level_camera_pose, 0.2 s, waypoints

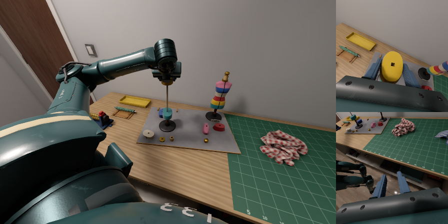R 621 322 -202, -24 64 73, 95 0 31, 29. L -4 197 527, 2 64 76, 100 0 -2, 56. Base. Head 42 37. Camera 526, 0 60 80, 100 0 0
R655580199476564573595500531029 L499549382502564576600500498056 B500500500 E500500

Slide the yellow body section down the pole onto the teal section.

L499552382502564576600500498051
